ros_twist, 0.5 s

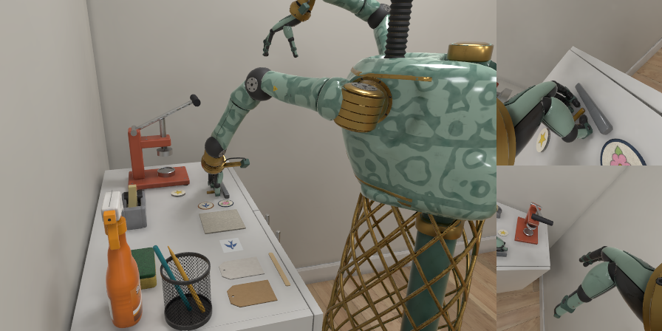R 418 -187 375, 0 0 -100, 100 0 0, 81, tips 13 -10 103, 18 89 104, 3 90 105. L 492 65 -3, 0 1 -100, -71 71 0, 9, tips 14 -24 90, 15 -55 91, 6 -37 62. Camera -107 905 482, 47 -81 -36, -86 -50 0

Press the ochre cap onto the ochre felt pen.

right_twist: {linear: {x: 0.000, y: -0.001, z: 0.000}, angular: {x: 0.00, y: 0.00, z: 0.00}}
right_gripper: {position: 0.081}
right_thumb: {thumb_x: 0.000, thumb_y: 0.000, thumb_z: 0.000}
right_index: {index_x: 0.000, index_y: 0.000, index_z: 0.000}
right_middle: {middle_x: 0.000, middle_y: 0.000, middle_z: 0.000}
left_twist: {linear: {x: 0.001, y: 0.001, z: -0.001}, angular: {x: 0.00, y: 0.00, z: 0.00}}
left_gripper: {position: 0.000}
left_thumb: {thumb_x: 0.000, thumb_y: -0.005, thumb_z: 0.000}
left_index: {index_x: 0.000, index_y: 0.015, index_z: 0.000}
left_middle: {middle_x: 0.000, middle_y: 0.000, middle_z: 0.000}
